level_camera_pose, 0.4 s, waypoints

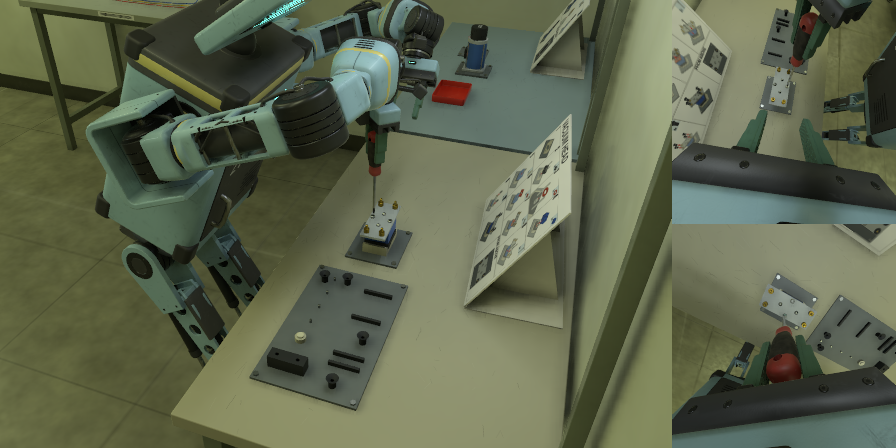R 87 617 1148, 0 100 2, 37 2 -93, 33. L 157 593 1300, -23 75 -62, -94 0 35, 46. Base. Camera 856, 0 57 82, 100 -1 0
R522654537500600502537502407033 L539648575477575438406500535046 B500500500

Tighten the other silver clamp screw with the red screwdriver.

R522654536499600502597501476001
